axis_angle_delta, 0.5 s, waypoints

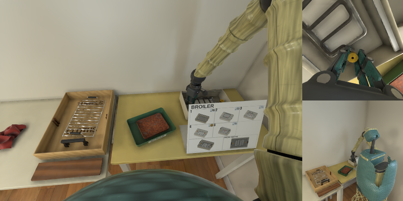R 736 -325 76, 0 -1 -100, -63 78 -1, 24. Base. Head -4 47. Camera 129 -5 767, 68 -5 -73, -7 -100 0

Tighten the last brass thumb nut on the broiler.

position: 0.0 0.1 0.0; rotation: 0.04 -0.07 -1.00 1.6; gripper: 2.0
base: 0.0 0.0 0.0
head: 0.0 0.1
